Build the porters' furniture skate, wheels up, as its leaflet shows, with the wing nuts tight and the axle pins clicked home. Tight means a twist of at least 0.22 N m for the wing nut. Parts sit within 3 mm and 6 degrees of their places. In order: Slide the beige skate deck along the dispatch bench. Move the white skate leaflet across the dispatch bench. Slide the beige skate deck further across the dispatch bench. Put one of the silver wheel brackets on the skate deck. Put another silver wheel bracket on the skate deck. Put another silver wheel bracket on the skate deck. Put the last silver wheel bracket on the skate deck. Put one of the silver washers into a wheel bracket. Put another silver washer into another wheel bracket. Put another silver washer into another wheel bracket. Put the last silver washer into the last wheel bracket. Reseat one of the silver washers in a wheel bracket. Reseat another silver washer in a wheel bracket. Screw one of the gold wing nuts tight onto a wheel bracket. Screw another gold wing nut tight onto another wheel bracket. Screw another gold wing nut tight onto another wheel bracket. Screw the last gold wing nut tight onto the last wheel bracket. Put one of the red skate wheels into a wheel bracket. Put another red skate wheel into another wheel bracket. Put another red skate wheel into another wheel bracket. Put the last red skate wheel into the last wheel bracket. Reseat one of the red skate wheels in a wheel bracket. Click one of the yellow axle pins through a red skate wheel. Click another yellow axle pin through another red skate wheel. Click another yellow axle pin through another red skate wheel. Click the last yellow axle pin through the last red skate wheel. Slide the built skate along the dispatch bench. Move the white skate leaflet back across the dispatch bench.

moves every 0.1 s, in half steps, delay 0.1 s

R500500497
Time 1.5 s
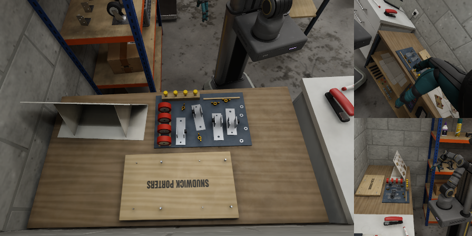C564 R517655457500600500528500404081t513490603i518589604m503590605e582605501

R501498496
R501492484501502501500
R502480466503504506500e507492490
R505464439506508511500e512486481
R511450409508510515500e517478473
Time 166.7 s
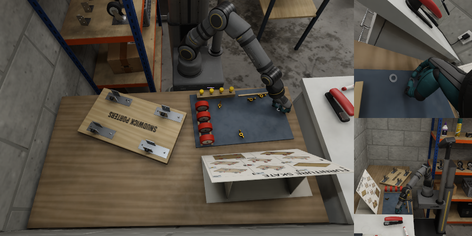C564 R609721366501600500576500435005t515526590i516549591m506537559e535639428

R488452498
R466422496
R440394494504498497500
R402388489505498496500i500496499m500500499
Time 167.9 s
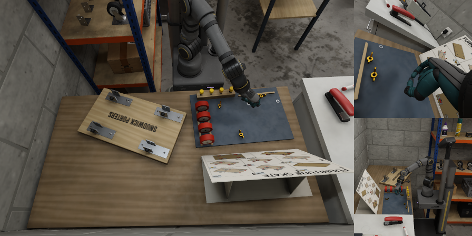C564 R560698361507599508578499438004t515526591i515549592m506537556e503629440

R311500482513496493500
R311500482513496493500
R312500481513496493500
R312500481511496492500
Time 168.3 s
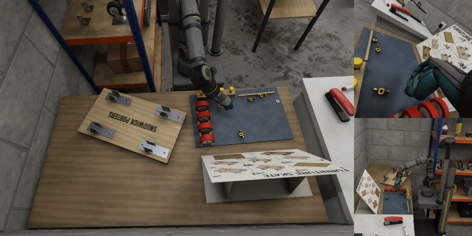C564 R532698359511598514580500439004t515526591i515549592m506537556e501629440

R312502481510496494500e536514415
R313514481510496494500e539526387
R324532483510496494500
R362560487
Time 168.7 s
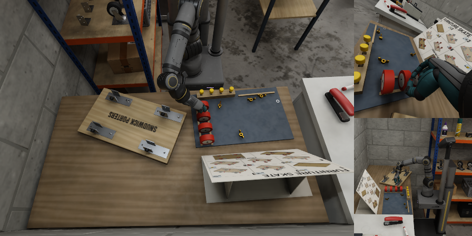C564 R508699357515597519581499441004t515526591i515549592m506537556e505630431

R404582490
R446572495503498499500
R474546498
hold
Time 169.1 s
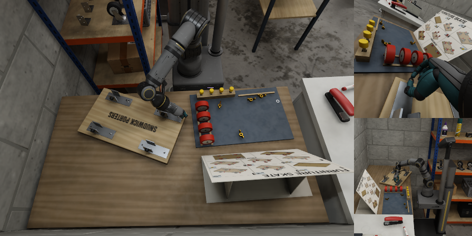C564 R490709355516596522582500442004t515526591i515549592m506537556e506638412

R496506500500500500500
hold
hold
R499504497
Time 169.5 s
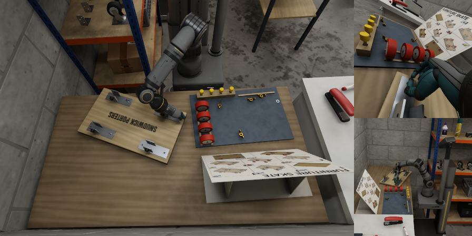C564 R489711355516596522582500442004t515526591i515549592m506537556e506638412

R500506496
R500508496
R499508497t500503499i501496497
R500508500
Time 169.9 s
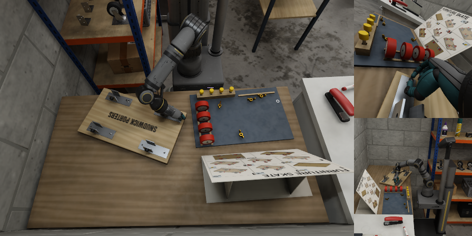C564 R489711355516596522582500442004t515526591i515549592m506537556e506638411

R501506503
R503504504
hold
R502502501
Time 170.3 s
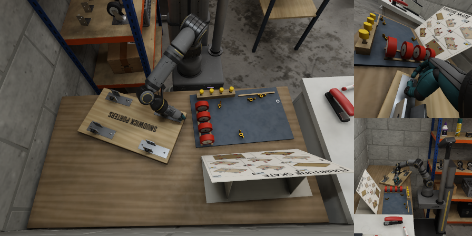C564 R489712355516596522582499442005t515525591i516548591m506537556e506638411

R500504500
R498506499
R498510499
R498512499
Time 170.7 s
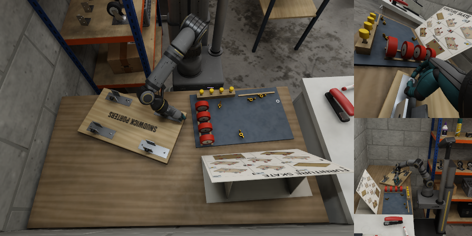C564 R489713355516596522582500442004t515526591i516548590m506537556e506638411

R498514499
R498512499
Ri500498501
Rt500501499
